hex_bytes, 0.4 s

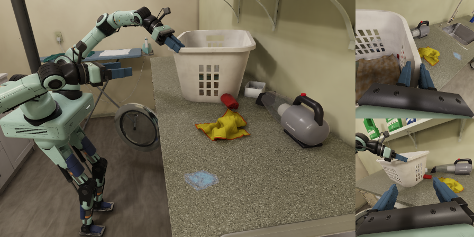R -205 211 787, 82 9 57, 57 -1 -82, 92. L -1 188 999, 71 56 -44, -54 2 -84, 23. Camera 1365, -2 47 88, 100 4 0

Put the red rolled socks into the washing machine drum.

80080080080080080005B77393372A7227FB88BFF1
